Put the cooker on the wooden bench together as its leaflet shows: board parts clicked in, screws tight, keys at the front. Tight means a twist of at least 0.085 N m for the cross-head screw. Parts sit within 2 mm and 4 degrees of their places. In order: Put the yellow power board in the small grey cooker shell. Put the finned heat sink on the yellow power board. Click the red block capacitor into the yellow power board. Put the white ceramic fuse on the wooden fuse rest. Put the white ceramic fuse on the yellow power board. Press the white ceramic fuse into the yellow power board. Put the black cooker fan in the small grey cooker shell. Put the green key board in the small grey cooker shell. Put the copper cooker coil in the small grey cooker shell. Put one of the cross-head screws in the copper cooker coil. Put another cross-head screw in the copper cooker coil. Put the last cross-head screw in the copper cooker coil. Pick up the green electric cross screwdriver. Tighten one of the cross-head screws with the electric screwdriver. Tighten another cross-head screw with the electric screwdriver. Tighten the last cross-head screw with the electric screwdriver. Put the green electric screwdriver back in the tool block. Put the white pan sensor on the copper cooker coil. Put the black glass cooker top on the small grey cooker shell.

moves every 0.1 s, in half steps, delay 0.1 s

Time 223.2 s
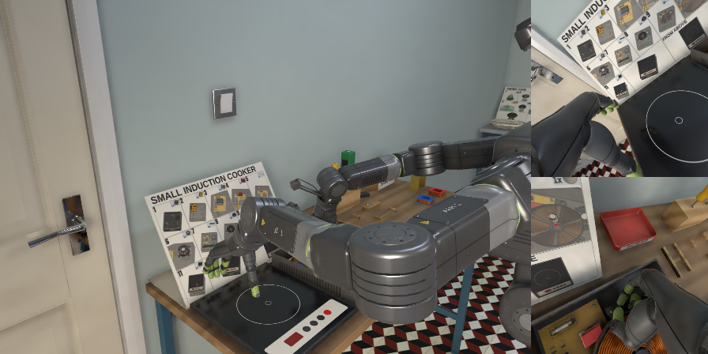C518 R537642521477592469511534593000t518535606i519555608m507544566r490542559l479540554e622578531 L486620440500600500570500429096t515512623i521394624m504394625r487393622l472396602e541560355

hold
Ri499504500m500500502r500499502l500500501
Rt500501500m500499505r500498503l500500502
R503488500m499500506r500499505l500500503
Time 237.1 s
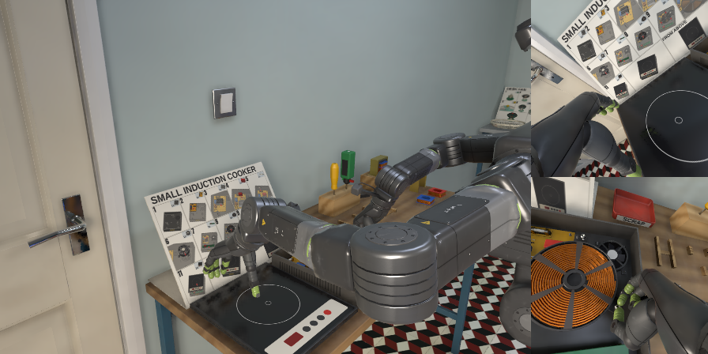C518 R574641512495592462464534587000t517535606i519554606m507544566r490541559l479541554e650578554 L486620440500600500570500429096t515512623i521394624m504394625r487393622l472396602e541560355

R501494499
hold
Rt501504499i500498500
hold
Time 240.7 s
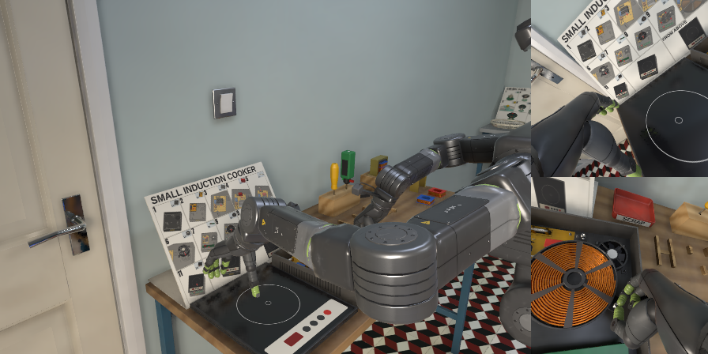C518 R574641511495592462464534587000t518537605i519553607m507543568r490542560l478541555e650578554 L486620440500600500570500429096t515512623i521394624m504394625r487393622l472396602e541560355

hold
R503500500
R503496500
R503494500
hold
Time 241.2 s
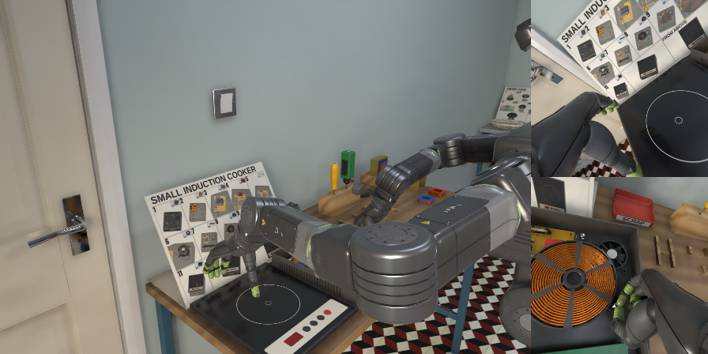C518 R575640511495592462464534587000t518538606i519553608m507544567r490542559l478541554e650578554 L486620440500600500570500429096t515512623i521394624m504394625r487393622l472396602e541560355

hold
Rt500502499m500500501r500500501
Rt500501500i500498499l501500501
R500498500
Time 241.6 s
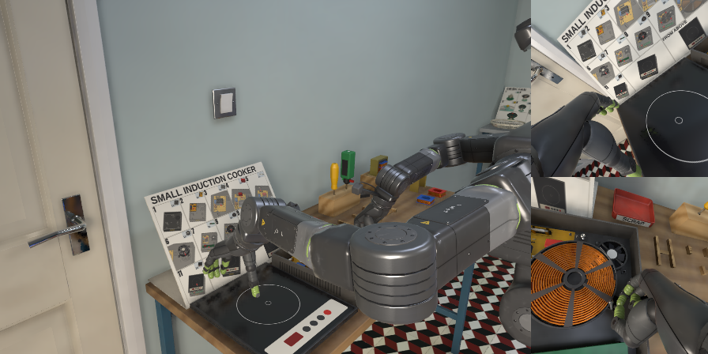C518 R575640511495592462464534587000t518539605i519552608m507544567r490542559l478541554e650578554 L486620440500600500570500429096t515512623i521394624m504394625r487393622l472396602e541560355

hold
R499498499t500501500i500498499
Rt500502500
Rm500500499r499500499l500500499
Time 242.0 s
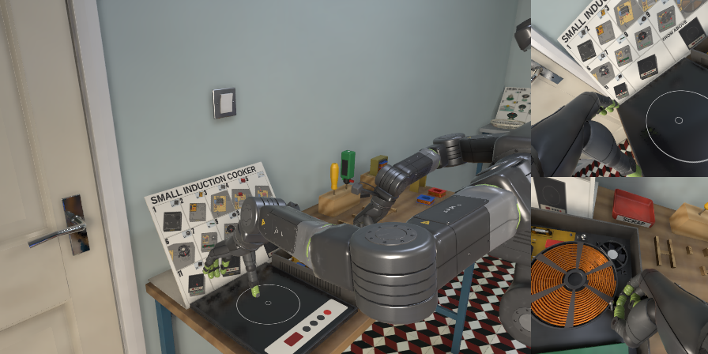C518 R574640511495592462464534587000t518539605i519552607m507544567r490542560l479541555e650578554 L486620440500600500570500429096t515512623i521394624m504394625r487393622l472396602e541560355

Ri500498499
R503492500t500502499
R504482501i500497499r500500499
R504472504
R504470504
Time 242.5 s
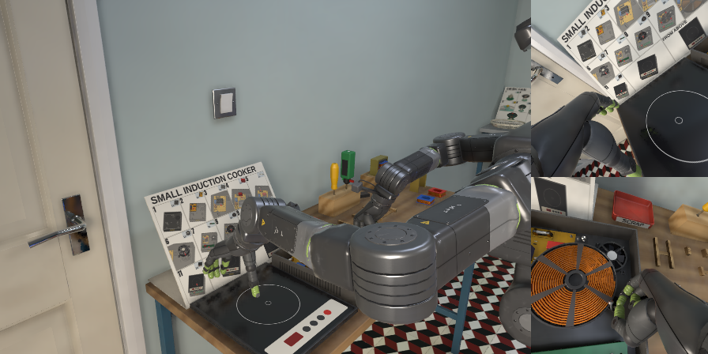C518 R574638511495592462465534587000t518540605i519551608m507544567r490542559l479541554e650578554 L486620440500600500570500429096t515512623i521394624m504394625r487393622l472396602e541560355

R504470501
R504468501
R503474503
R503486503
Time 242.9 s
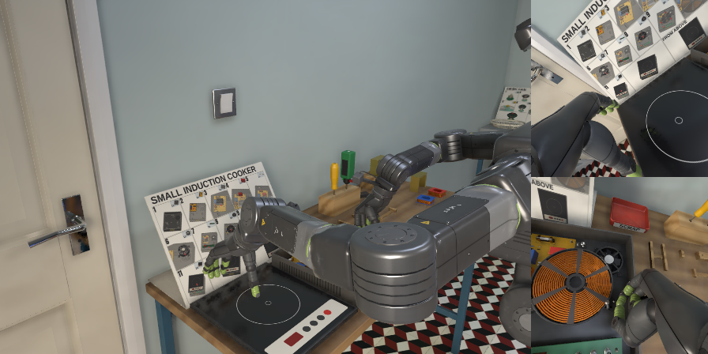C518 R575631512495592462465534587000t518540606i519551608m507544566r490542559l479541554e650574555 L486620440500600500570500429096t515512623i521394624m504394625r487393622l472396602e541560355

hold
hold
hold
R500498500499484504500
R499500499497470506500
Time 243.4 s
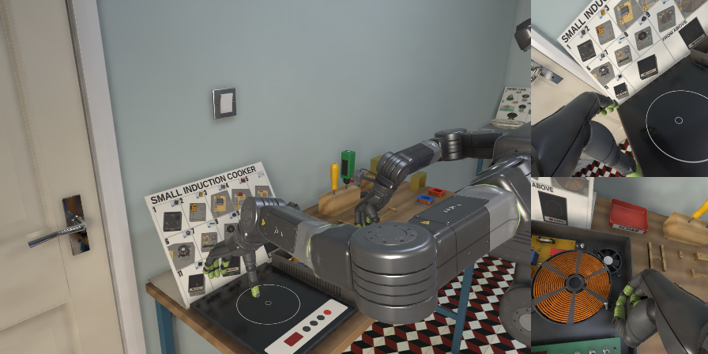C518 R575631512495592462465534587000t518540606i519551608m507544566r490542559l479541554e650574556 L486620440500600500570500429096t515512623i521394624m504394625r487393622l472396602e541560355

R500500500496464507500
R499500501495462509500e521496509
R497500500496462510500t500501500i500499499m499500502r500500502l501500501
R497500500496462510500t500499500i500502499r500499505l501498503
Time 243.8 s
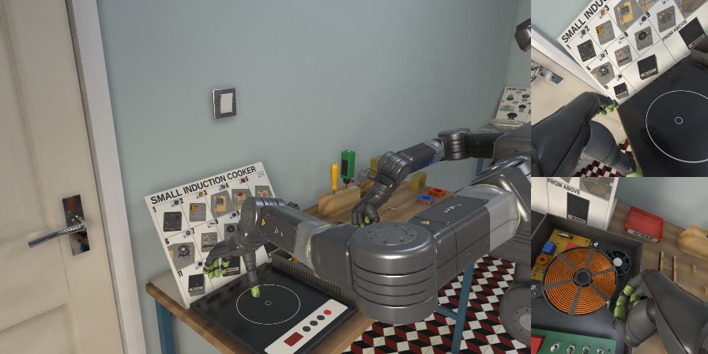C518 R574631512501591459444534575000t518540606i519551608m507544566r490542559l479541554e654574557 L486620440500600500570500429096t515512623i521394624m504394625r487393622l472396602e541560355

R499500499497464509500t500498501i499505500m500498505l501498504
R499500501496464507500r500501503
R499500501496462507500t500498501i499504501m500499504r500500502l500500502
R497500500495462509500t500498500r500500502
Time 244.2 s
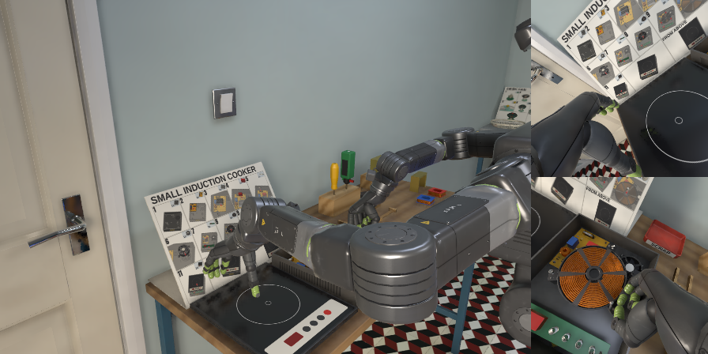C518 R574632512506590458424532557000t518538606i519555608m507543571r490541564l479539558e658574559 L486620440500600500570500429096t515512623i521394624m504394625r487393622l472396602e541560355

R499500499496464510500m500501502l500500501
R499500499496464510500i500501500r500499501l500500501e506498503
R499500499497462509500t500499500m500501501
R497498500496462507500t500499500i500501499
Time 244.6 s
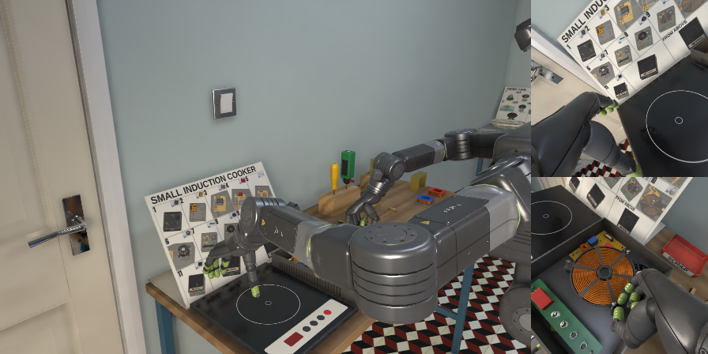C518 R573632511513590457410529534000t517537606i518557608m507543573r490541566l479539559e660575559 L486620440500600500570500429096t515512623i521394624m504394625r487393622l472396602e541560355

R499500499495462509500
R499500499495462509500t500499500i500501500
R499500499497462509500
R499500499497462509500t500499500i500501500
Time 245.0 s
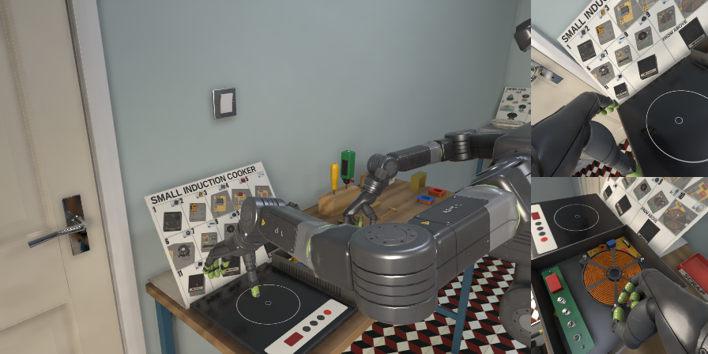C518 R572632511519589459403524507000t517536606i518558608m506544574r490540566l479539559e660576559 L486620440500600500570500429096t515512623i521394624m504394625r487393622l472396602e541560355

R499500499496462510500t500499500
R499500499495462509500t500499500
R499500499496462507500t500499500
R500500497496462507500t500499500i499501500
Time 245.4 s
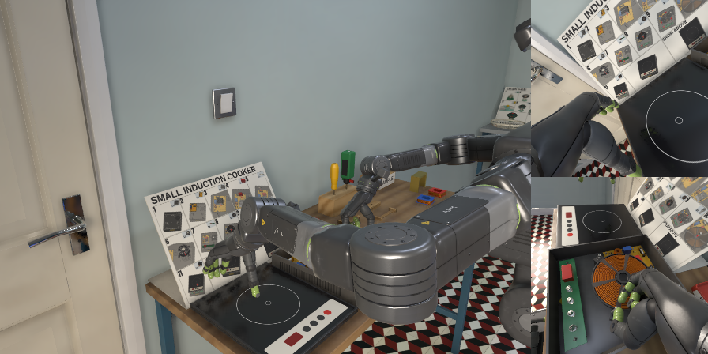C518 R572633511525589463404517477002t517535606i518559608m506544574r490540566l479539559e657580557 L486620440500600500570500429096t515512623i521394624m504394625r487393622l472396602e541560355

R500500497497464509500e479508488
R500500497497462509500t500499500i499502500
R499500499497462509500i500501500
R499500499495462509500t500498500i500501500
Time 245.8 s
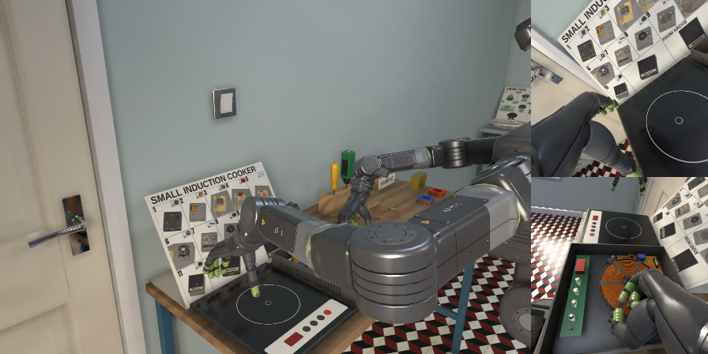C518 R571633511530590468413512452003t517534606i518561608m506544574r490540566l479539559e652582554 L486620440500600500570500429096t515512623i521394624m504394625r487393622l472396602e541560355

R499498499495462509500
R500498497497464509500i500501500
R500500497497462509500
R500500497496462507500t500499500
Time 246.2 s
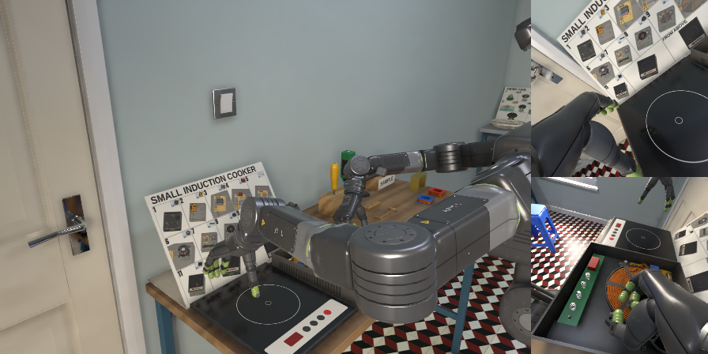C518 R571633511532591473426506433005t517532606i518561608m506544574r490540566l479539559e648584551 L486620440500600500570500429096t515512623i521394624m504394625r487393622l472396602e541560355

R500500497496462507500
R500500497497466509500i500501500
R501498499499478504500e477492489
hold
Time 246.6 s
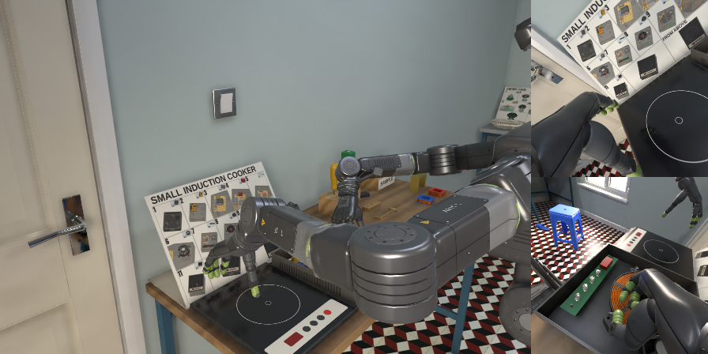C518 R570634510533592479446500416006t517531606i518562608m506544574r490540566l479539559e641585547 L486620440500600500570500429096t515512623i521394624m504394625r487393622l472396602e541560355

hold
hold
R501506501
R501514501
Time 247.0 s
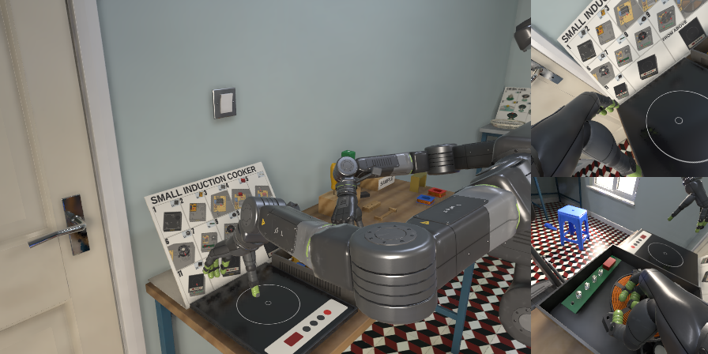C518 R570634510534592480449500414007t517531606i518563608m506544574r490540566l479539559e640584546 L486620440500600500570500429096t515512623i521394624m504394625r487393622l472396602e541560355

R500518500500498500500
R500518500
R501518499
R503516500501498501500
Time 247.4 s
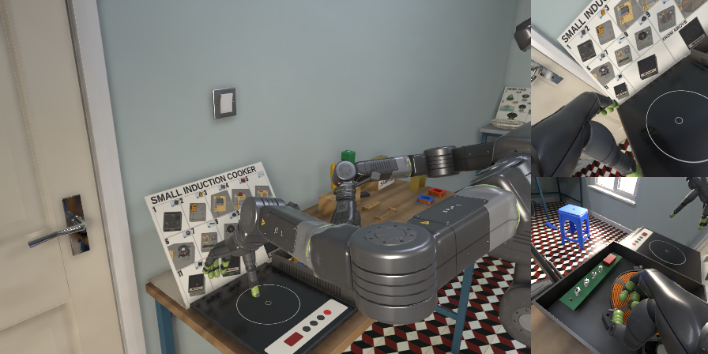C518 R570638510534592480450500413007t517531606i518563608m506544574r490540566l479539559e639585545 L486620440500600500570500429096t515512623i521394624m504394625r487393622l472396602e541560355

R501508501
R501502501
hold
hold
R504500499
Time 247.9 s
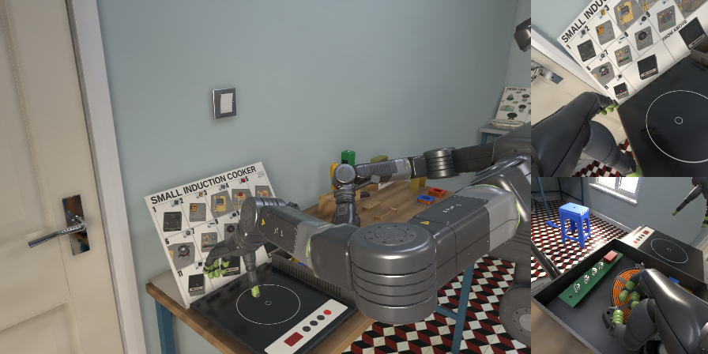C518 R570640511534592481451500413007t517531606i518563608m506544574r490540566l479539559e639586544 L486620440500600500570500429096t515512623i521394624m504394625r487393622l472396602e541560355

R506504500
R506506500
R503506500
R503506500
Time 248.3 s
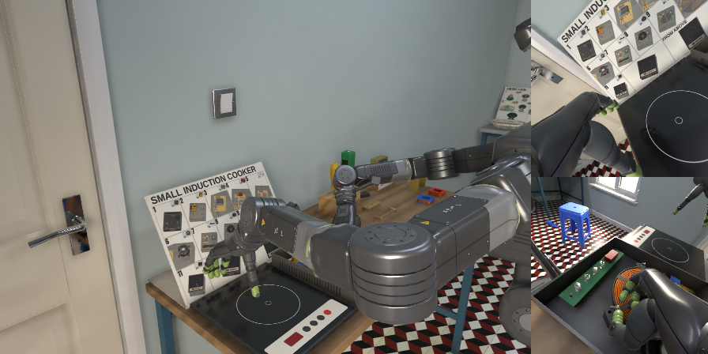C518 R570641511534592481451500413007t517531606i518563608m506544574r490540566l479539559e639587544 L486620440500600500570500429096t515512623i521394624m504394625r487393622l472396602e541560355

R503504500
hold
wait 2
Rt500505500i500495500
hold
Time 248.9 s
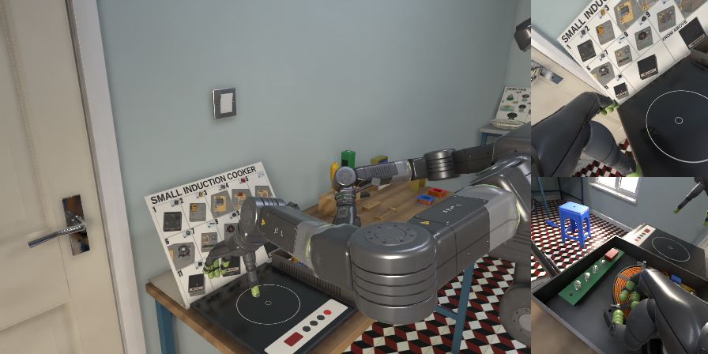C518 R570642511534592481451500413007t517531606i518563608m506544574r490540566l479539559e639587544 L486620440500600500570500429096t515512623i521394624m504394625r487393622l472396602e541560355

Ri500495500
Ri500495500
Ri500495500
Rt500497500i500499500
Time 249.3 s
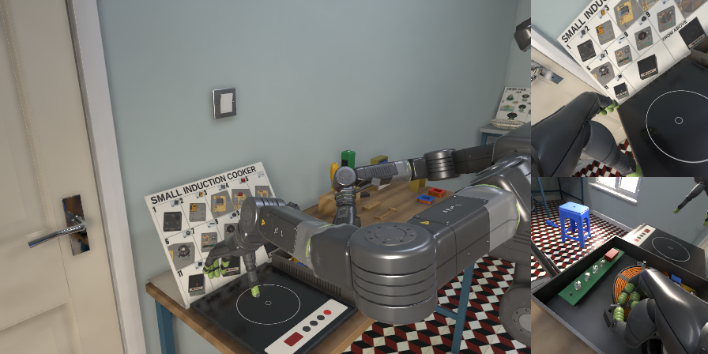C518 R570642511534592481451500413000t517536606i518556608m506544574r490540566l479539559e639587544 L486620440500600500570500429096t515512623i521394624m504394625r487393622l472396602e541560355

Rt501500499i501499498m500500499r500500499l500501499
Rm500500497r500500497l501500498
Rt501503499i501497499l501500497
Rm500500497r500500497l501500497
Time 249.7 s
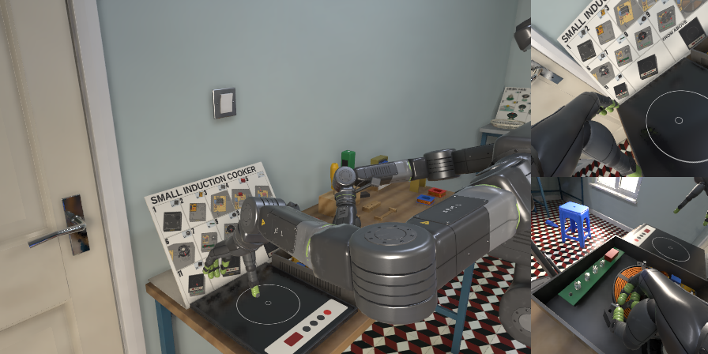C518 R570642511534592481451500413000t518535606i519555607m506544572r490540564l479539557e639587544 L486620440500600500570500429096t515512623i521394624m504394625r487393622l472396602e541560355

Rm500500497r500500497
Rt500503499i500497499m500500497l500501498
Rm500500497r500501498
R503494500l500501499
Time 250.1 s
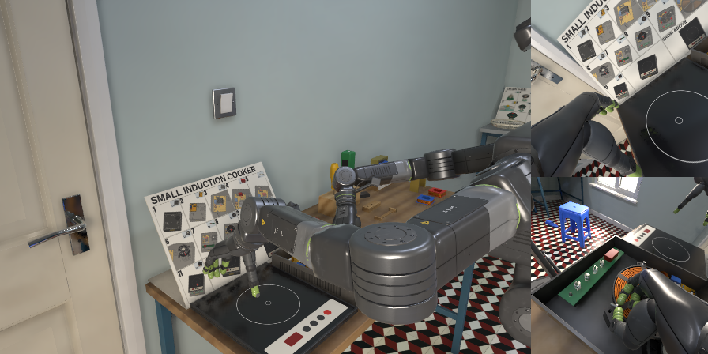C518 R570642511534592481451500413000t518535606i519555608m507544568r490540561l479540555e639587544 L486620440500600500570500429096t515512623i521394624m504394625r487393622l472396602e541560355

R503486500m500500498r500501499l500501499
R503476500
R501472499
R501472499t500502499
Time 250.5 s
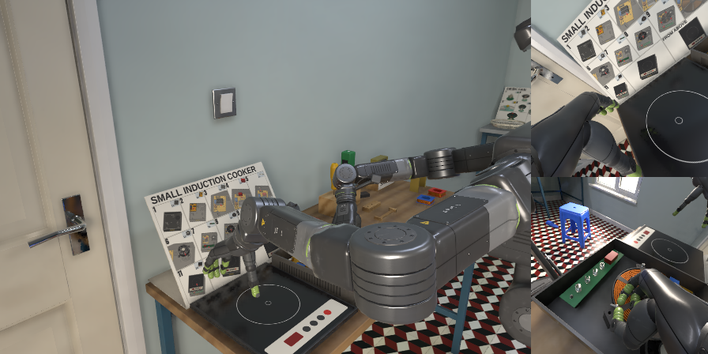C518 R570639510534592481451500413000t518535606i519555608m507544566r490541560l479541554e639586545 L486620440500600500570500429096t515512623i521394624m504394625r487393622l472396602e541560355

R503472500m500500501
R503478500l500499501
hold
hold
